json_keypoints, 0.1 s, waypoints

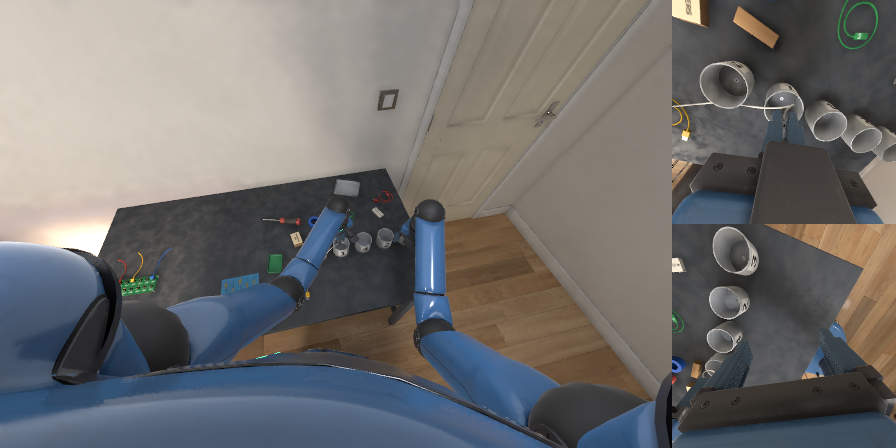R 534 -180 191, 5 0 -100, -62 -78 -3, 94. L 584 75 116, 11 -3 -99, 58 -81 8, 10. Base. Camera 101 11 918, 56 9 -82, 16 -99 0
{"right": {"points": [528.6, -180.7, 310.6, 569.7, -135.5, 192.6, 498.9, -224.8, 188.8]}, "left": {"points": [571.6, 78.2, 235.7, 592.9, 63.0, 117.6, 575.8, 87.1, 115.2]}, "base": [0.0, 0.0, 0.000]}

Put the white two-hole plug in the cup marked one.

{"right": {"points": [528.4, -180.3, 310.6, 569.5, -135.1, 192.7, 498.7, -224.3, 188.9]}, "left": {"points": [571.3, 74.7, 232.8, 589.9, 63.2, 114.4, 578.4, 79.4, 112.7]}, "base": [-0.8, 0.1, 0.000]}
